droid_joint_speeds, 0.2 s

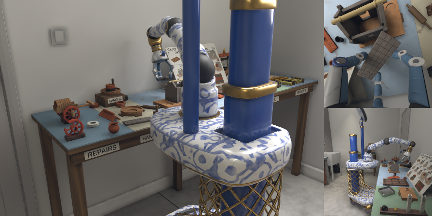R joints 24 60 12 43 -16 97 -57, 569 -213 122, -35 0 -94, 70 66 -26, 66, tips 0 -36 147, 37 23 148, -38 22 148. Torso joints 435. Base. Camera -733 759 442, 77 -56 -29, -60 -80 -3

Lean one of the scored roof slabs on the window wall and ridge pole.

[-0.01, 0.00, 0.00, 0.01, 0.00, 0.00, 0.01, 0.64, 0.000, 0.000, 0.000, 0.000, 0.000, 0.000, 0.000, 0.000, 0.000, 0.000, 0.008, -0.181, -0.01]
